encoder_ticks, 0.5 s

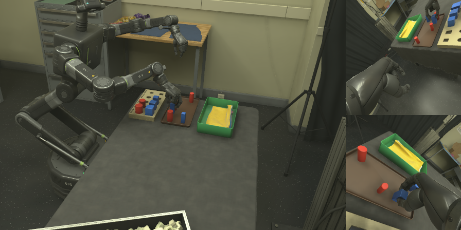R joints 86 31 -77 91 46 -78 63, 625 -117 68, 0 0 -100, 100 -5 0, 20, tips 14 28 124, 24 62 126, 6 64 125, -10 40 58, -21 40 53. L joints 90 69 -64 95 95 -71 -12, 544 346 183, 0 0 -100, -81 59 0, 16, tips 15 -25 124, 16 -68 126, 6 -44 74, -10 -40 66, -21 -39 60. Torso joints 175. Base. Camera 964 -1642 932, -19 84 -51, 97 24 4
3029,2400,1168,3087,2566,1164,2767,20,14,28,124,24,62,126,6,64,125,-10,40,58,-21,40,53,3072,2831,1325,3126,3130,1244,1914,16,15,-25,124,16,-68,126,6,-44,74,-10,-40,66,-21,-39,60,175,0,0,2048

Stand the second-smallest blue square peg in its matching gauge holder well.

3088,2383,1187,3132,2613,1079,2791,5,17,43,120,23,54,123,6,58,123,-11,42,57,-21,41,52,3068,2831,1323,3124,3129,1247,1912,16,15,-25,124,15,-69,125,6,-44,74,-10,-40,66,-22,-39,59,176,0,0,2048
